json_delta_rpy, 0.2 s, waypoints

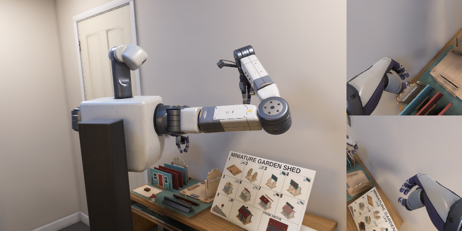R 364 -423 509, 0 0 -100, 100 0 0, 14, tips 15 32 124, 23 61 126, 6 61 125, -10 40 66, -21 39 59. L 584 -27 209, 5 -4 -100, -77 63 -7, 10, tips 14 -34 125, 23 -60 126, 6 -60 125, -10 -40 66, -22 -39 59. Base. Camera -943 -630 668, 91 39 -15, 38 -92 -7

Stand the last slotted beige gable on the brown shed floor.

{"right": {"position": {"x": 0.2, "y": -0.6, "z": -0.2}, "thumb": {"thumb_x": 0.1, "thumb_y": -0.2, "thumb_z": 0.0}, "index": {"index_x": 0.0, "index_y": 0.7, "index_z": 0.0}, "middle": {"middle_x": 0.0, "middle_y": 0.6, "middle_z": 0.0}, "ring": {"ring_x": -0.1, "ring_y": 0.0, "ring_z": -0.3}, "little": {"little_x": -0.3, "little_y": 0.0, "little_z": -0.7}}, "left": {"position": {"x": 24.6, "y": 38.4, "z": -14.0}, "rotation": {"roll": 0.5, "pitch": 0.5, "yaw": 13.0}, "thumb": {"thumb_x": 0.0, "thumb_y": -0.1, "thumb_z": 0.0}, "index": {"index_x": 0.0, "index_y": 0.1, "index_z": 0.0}, "middle": {"middle_x": 0.0, "middle_y": -0.5, "middle_z": 0.1}, "ring": {"ring_x": 0.0, "ring_y": -0.1, "ring_z": -0.1}, "little": {"little_x": 0.2, "little_y": 0.0, "little_z": 0.0}}}
